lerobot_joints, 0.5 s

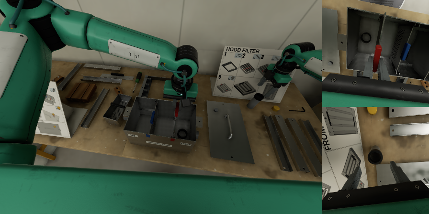R joints 86 63 -93 78 -91 84 -75, 635 -520 153, 0 -1 -100, -100 -1 0, 72. L joints 105 12 -103 111 -79 76 89, 440 -49 222, -1 0 -100, 11 99 0, 12. Torso joints 719. Base. Head 3 53. Camera 130 1 641, 59 3 -80, 5 -100 0
{"right_j1.pos": 86.4, "right_j2.pos": 62.8, "right_j3.pos": -92.8, "right_j4.pos": 78.4, "right_j5.pos": -91.2, "right_j6.pos": 83.5, "right_j7.pos": -74.6, "right_grip.pos": 65, "left_j1.pos": 104.9, "left_j2.pos": 11.9, "left_j3.pos": -102.6, "left_j4.pos": 110.6, "left_j5.pos": -79.1, "left_j6.pos": 76.4, "left_j7.pos": 89.3, "left_grip.pos": 11, "t1.pos": 718.9, "forward.pos": 0.0, "left.pos": 0.0, "turn_left.pos": 0.0, "pan.pos": 3.0, "tilt.pos": 53.3}

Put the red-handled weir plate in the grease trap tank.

{"right_j1.pos": 86.5, "right_j2.pos": 62.8, "right_j3.pos": -92.8, "right_j4.pos": 78.4, "right_j5.pos": -91.2, "right_j6.pos": 83.6, "right_j7.pos": -74.6, "right_grip.pos": 65, "left_j1.pos": 98.4, "left_j2.pos": 10.2, "left_j3.pos": -109.9, "left_j4.pos": 109.7, "left_j5.pos": -87.9, "left_j6.pos": 69.7, "left_j7.pos": 91.2, "left_grip.pos": 0, "t1.pos": 717.7, "forward.pos": 0.0, "left.pos": 0.0, "turn_left.pos": 0.0, "pan.pos": 3.0, "tilt.pos": 53.3}
